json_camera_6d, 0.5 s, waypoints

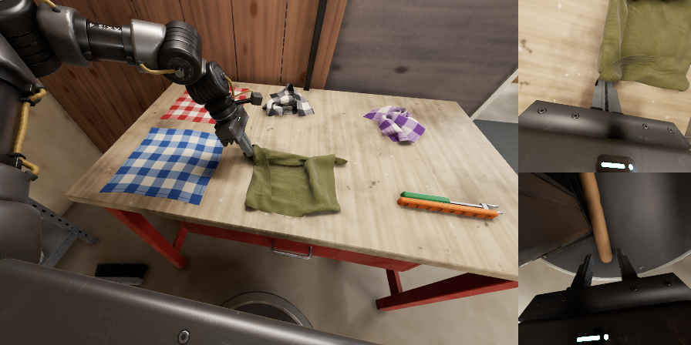R 132 770 603, -15 63 76, 37 -68 63, 40. L -28 -63 568, 41 63 65, -17 76 -63, 2. Base. Camera 1249, 0 -64 -77
{"right": {"position": [0.132, 0.770, 0.603], "rotation": [-0.919, -0.372, 0.132, 0.367, -0.680, 0.635], "gripper": 0.040}, "left": {"position": [-0.028, -0.063, 0.568], "rotation": [0.894, -0.144, -0.424, -0.175, 0.759, -0.627], "gripper": 0.002}, "base": [0.000, 0.000, 0.000]}

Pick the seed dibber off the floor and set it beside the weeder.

{"right": {"position": [0.128, 0.781, 0.618], "rotation": [-0.920, -0.364, 0.143, 0.368, -0.683, 0.630], "gripper": 0.040}, "left": {"position": [-0.028, -0.063, 0.568], "rotation": [0.894, -0.144, -0.424, -0.175, 0.759, -0.627], "gripper": 0.000}, "base": [0.000, 0.000, 0.000]}
